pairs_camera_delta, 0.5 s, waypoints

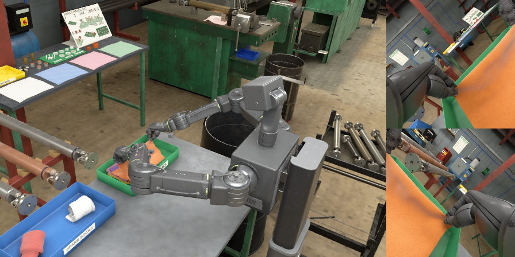R -214 50 1937, -40 71 57, -87 -50 1, 0, tips 11 32 105, 14 43 105, 4 44 106, -10 38 102, -23 40 92. L -327 145 1771, -32 64 70, 65 68 -33, 0, tips 12 -32 106, 17 -43 106, 4 -42 105, -11 -39 102, -23 -40 92. Base. Camera 2010, 6 -85 -53

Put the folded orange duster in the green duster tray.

R: position x=-29 y=+20 z=+32 rotation rx=+1.2 ry=-0.3 rz=+5.2 thumb thumb_x=+4 thumb_y=+22 thumb_z=-9 index index_x=+2 index_y=-12 index_z=-5 middle middle_x=+0 middle_y=-6 middle_z=-3 little little_x=+0 little_y=+0 little_z=+0 | L: position x=-29 y=+20 z=+31 rotation rx=+3.4 ry=-4.3 rz=+1.7 thumb thumb_x=+3 thumb_y=-22 thumb_z=-9 index index_x=+0 index_y=+12 index_z=-5 middle middle_x=+0 middle_y=+5 middle_z=-2 little little_x=+0 little_y=+0 little_z=+0 | base forward=+0 left=+0 turn_left=+0.0
